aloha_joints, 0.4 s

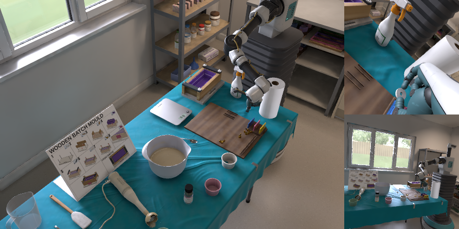R joints -12 74 79 106 -97 -122, 222 -551 129, -6 -3 -100, -34 94 0, 8, tips 18 30 106, 18 63 108, 6 44 64, -11 42 57, -22 42 52. Torso joints 407. Base. Camera 971 -1914 1434, -53 52 -67, 70 71 0
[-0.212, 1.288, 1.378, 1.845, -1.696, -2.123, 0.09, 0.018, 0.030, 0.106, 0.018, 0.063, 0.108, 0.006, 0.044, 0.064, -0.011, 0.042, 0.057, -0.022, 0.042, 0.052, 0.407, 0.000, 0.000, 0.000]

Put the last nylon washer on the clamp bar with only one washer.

[-0.224, 1.297, 1.373, 1.861, -1.688, -2.139, 0.00, 0.018, 0.034, 0.104, 0.019, 0.060, 0.106, 0.006, 0.044, 0.064, -0.011, 0.042, 0.057, -0.021, 0.041, 0.053, 0.407, -0.032, -0.010, -0.112]
